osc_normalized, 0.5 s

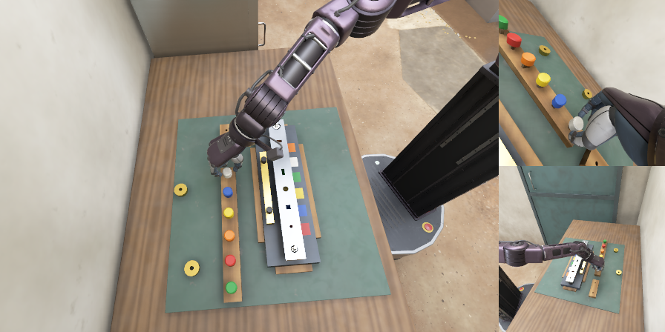R 710 -136 54, 0 0 -100, 100 -9 0, 16, tips 13 19 104, 13 59 106, 5 36 62, -8 34 55, -17 33 50. Base. Camera 755 139 599, -16 -43 -89, -91 41 -3

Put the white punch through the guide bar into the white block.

[0.000, -0.001, -0.012, 0.000, 0.000, 0.000, 0.81, -0.004, 0.033, -0.002, 0.001, -0.039, -0.006, 0.000, 0.000, 0.000, 0.000, 0.000, 0.000, 0.000, 0.000, 0.000, 0.000, 0.000, 0.000]
